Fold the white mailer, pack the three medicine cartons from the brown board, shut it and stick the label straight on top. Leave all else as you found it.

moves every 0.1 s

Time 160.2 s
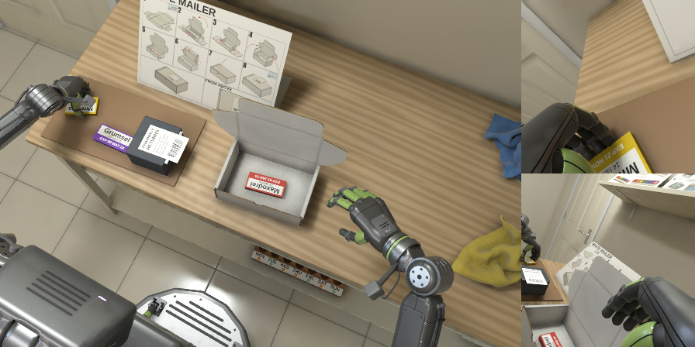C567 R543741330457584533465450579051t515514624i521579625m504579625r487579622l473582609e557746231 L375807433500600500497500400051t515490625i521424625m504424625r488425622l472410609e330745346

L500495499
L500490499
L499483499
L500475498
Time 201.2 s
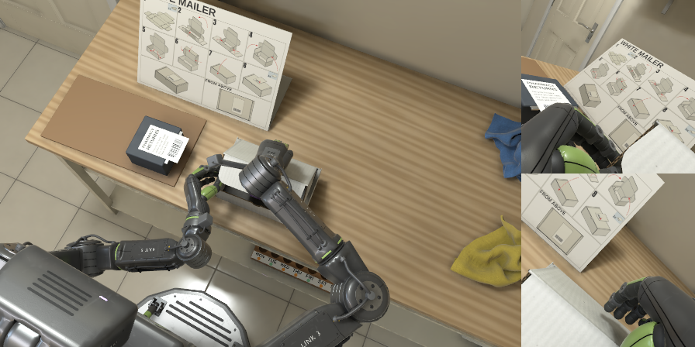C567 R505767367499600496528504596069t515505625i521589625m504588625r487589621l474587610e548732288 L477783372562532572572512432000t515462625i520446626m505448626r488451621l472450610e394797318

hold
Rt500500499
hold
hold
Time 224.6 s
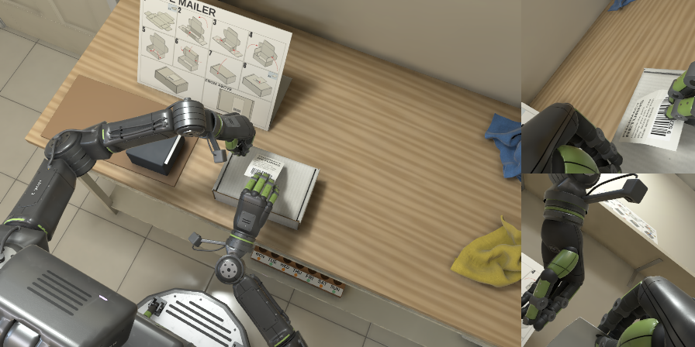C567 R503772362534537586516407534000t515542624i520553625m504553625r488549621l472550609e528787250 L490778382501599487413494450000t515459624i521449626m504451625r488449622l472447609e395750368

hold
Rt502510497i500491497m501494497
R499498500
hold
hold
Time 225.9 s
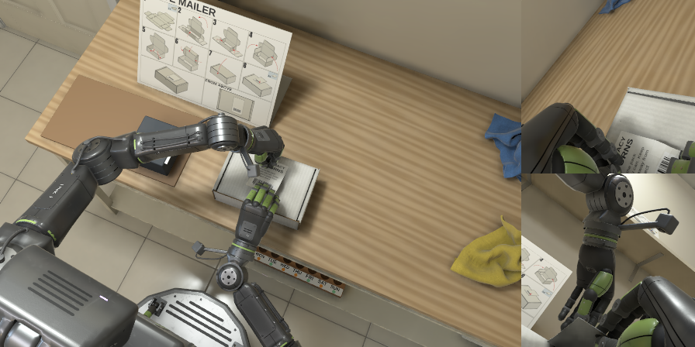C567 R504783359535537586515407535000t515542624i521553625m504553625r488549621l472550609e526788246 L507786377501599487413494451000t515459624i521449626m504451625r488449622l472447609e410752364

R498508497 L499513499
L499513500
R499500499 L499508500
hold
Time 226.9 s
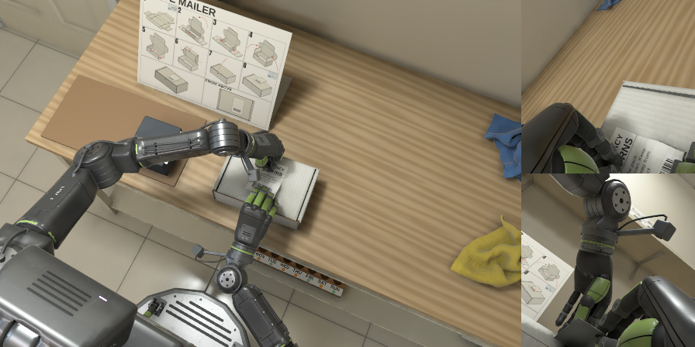C567 R503786359535538586515407535000t515542624i521552625m504553625r488549621l472550609e526788245 L507791377501599487413495450000t515459624i521449626m504452624r488449621l472447609e410754363

hold
R499498500t502510497i499492497
R499497500t501504499i500496499m500498499
R499496501t500499500i500501500m500501500 Li500502499
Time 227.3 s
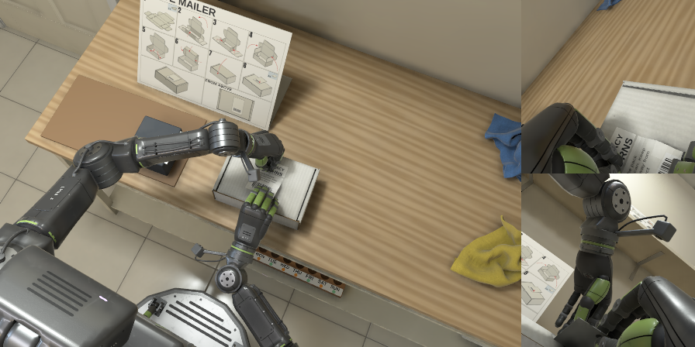C567 R503785359535538586515407535000t515542624i520553625m504553625r488549621l472550609e526788245 L507791377501599487413495450000t515459624i521449626m504452624r488449621l472447609e410754363

R499495501t500497500i500503500m500503500r500503500l500503500
R499496501t500495500i500505500m500505500r500505500l499505500
R499496501t501487500i500512500m500512500r500514501l500519501
R500496500t501472499i500523500m500522500r500523501l500524500
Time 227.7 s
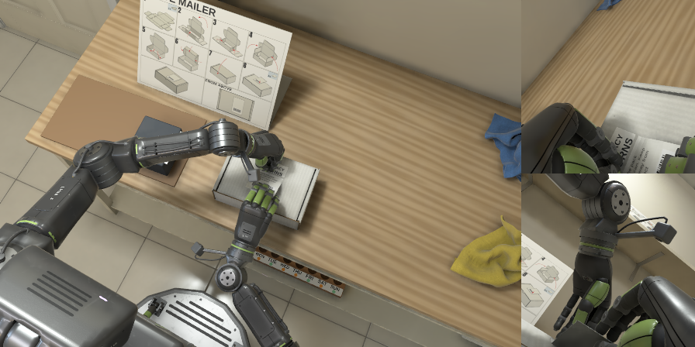C567 R503784359535538586515407535004t514538624i521557625m504557625r488553621l472553609e526788246 L507791377501599487413495450000t515459624i521449625m504452624r488449621l472447609e410754363

R500496501t501469498r500520501l500521500
R500496501t501474497i500513500m500513500l500512500e503499504
R499496501t501485497r499509500l501508499e503499504
R499496500t502492498 Lm500499501
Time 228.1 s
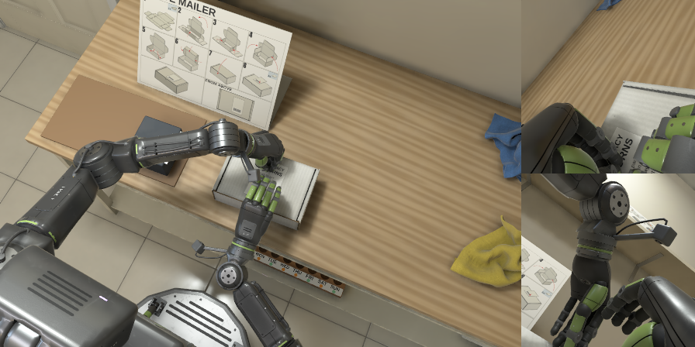C567 R504782361535537586515407534057t515507622i521578625m504579625r488576622l472579610e527788247 L507791377501599487413495450000t515459624i521449625m504452624r488450621l472447609e410754363

R499498499t501496499i500501500
R499498499t501499500l500501500
R499497499t500502500
R499496500t500505501
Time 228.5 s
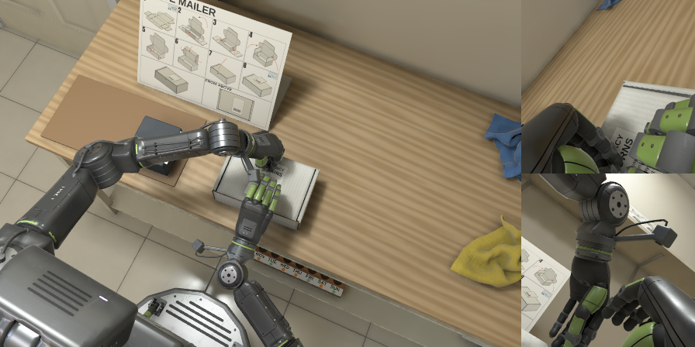C567 R504781361535537586515407534060t516504622i521579625m504579625r487580622l472582609e527787247 L507791377501599487413495450000t515459624i521449625m504452624r488450621l472447609e410754363

R499496500t500505501
R499496500t500504501
R500496501t500504500
Rt500504500
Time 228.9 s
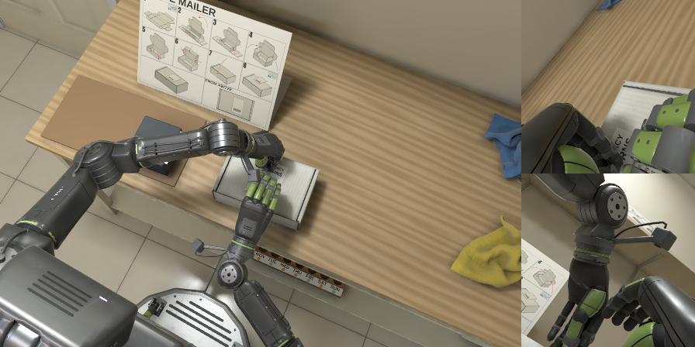C567 R504780361535538586515407535054t515510623i521579625m504579625r487580622l472582609e527787248 L507791377501599487413495450000t515459624i521449625m504452624r488450621l472447609e410754363

R499499499t500505500
R497499494
R495499488t500503501
R494497481t500503501
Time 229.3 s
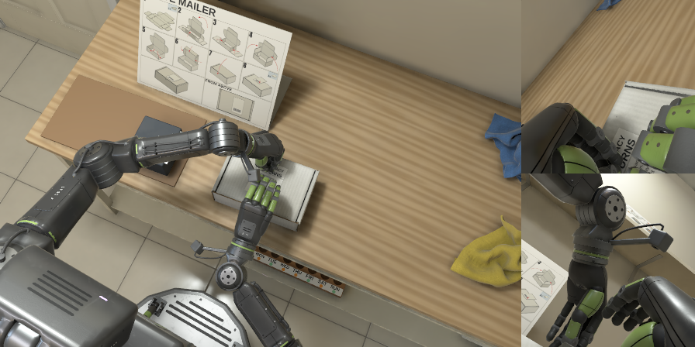C567 R503780359535537586515407535050t516514623i521579625m504579625r487580622l472582609e527787246 L507791377501599487413495450000t515459624i521449625m504453624r488450621l472447609e410754363

R495494473
R501490466t499503500
R506489464 Lt502483494i499510496m500502499
R505493477t499500500 Lt504469485i498518492m500506497
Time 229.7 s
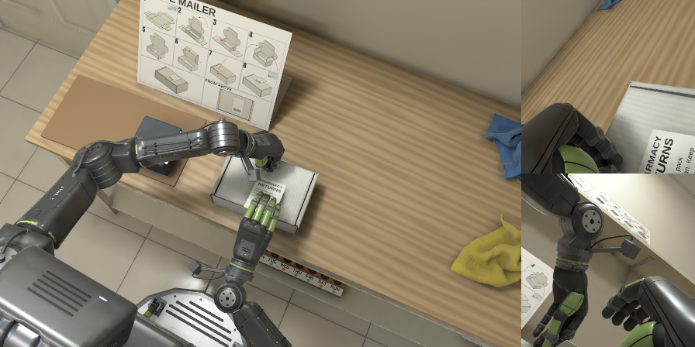C567 R503777347535537586514407535048t515517624i521579625m504579625r487580622l472582609e531784235 L507791377501599487413495450000t515459624i521449625m504452624r488449622l472447609e410754363

Lt506464479i497522489m501508495
Rt500499500 Li497522489
R499499501t500499500
Rt500498500
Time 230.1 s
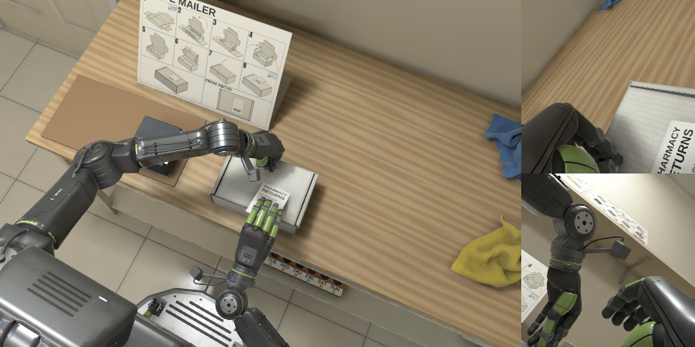C567 R504776344535537586514407535048t515516624i521579625m504579625r487580622l472582609e532783234 L507791377501599487413495450000t515453622i522449626m506452624r488449621l472447609e410754363

Lt504473483i497520490m499507496
R499500499t500499500i500495500m500495500r500495500l500495500 L498496499t503480488i498515493m498505498
R499501499 L496487500t501489493i499510496m498502499
R498502498i500495500m500495500r500495500l500495500 L493483501500503499500t500498497i498504498m499500500
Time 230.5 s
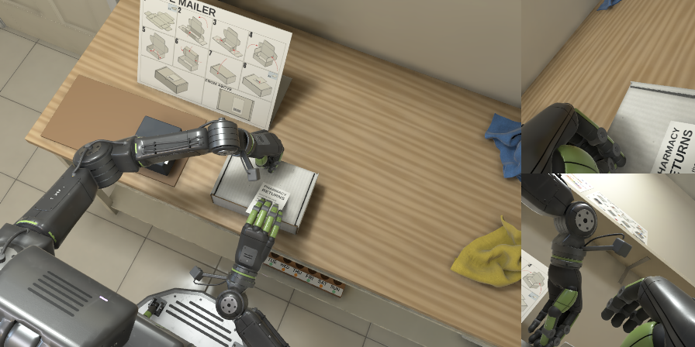C567 R504776344535537586514407534047t515515624i521577626m504577625r487577622l472579609e532783233 L507790377501599487413494450000t515450620i525452625m504451624r488449622l472447609e410754364

R498502498i500495500m500495500r500495500l500495500 L490488502500509498500t499509502i497496501m500498501
R498502498i500494500m500495500r500494500l500495500 L487494502500514498500i499497501
R498502499i500494500m500495500r500494500l500495500 L485497501500517498500t499507502
R498502499i500494500m500495500r500494500l500495500 L483498499501518498500t499507502
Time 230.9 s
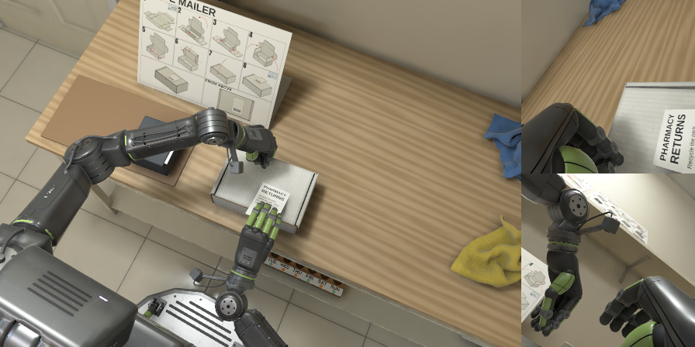C567 R504777343535537586514407535040t515515624i521570626m504570625r487570622l472573609e531784233 L502786378501599487407497464000t514452619i523449625m503451624r488449622l472447609e404753366

R499502498i500494500m500495500r500494500l500495500 L482499499501517498500
R499502498i500494500m500495500r500494500l500495500 L481499498500517498500i501499501
R498502498i500494500m500495500r500494500l500495500 L481499497500517498500m499498502
R498502498i500494500m500495500r500494500l500495500 L482499497500517499500t498507502
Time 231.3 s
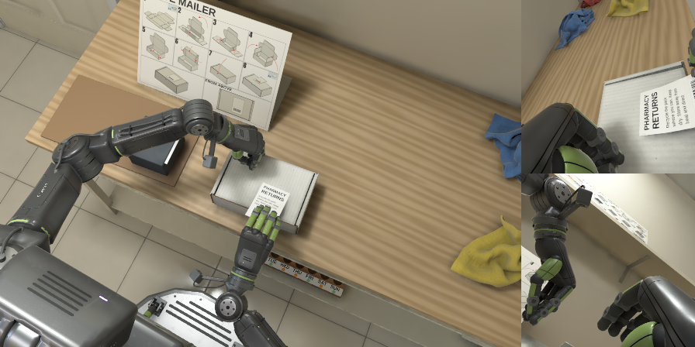C567 R504779343535537586514407534034t515515624i521563626m504564625r487563622l472567609e531784232 L495786378501599488400500491000t514453619i524448626m504451624r488449622l472447609e397754367

R499502499i500494500m500495500r500494500l500495500 L484499497500517499500t498506501
R499502499i500494500m500495500r500494500l500495500 L486499498500517498500t499500499i499502499m500500499
R499502498i500494500m500495500r500494500l500495500 L488499498500518498500t501493497i498505498m501502498
R499502498i500494499m500495500r500494500l500495500 L490502498500514499500t502489497i498507497m501503498
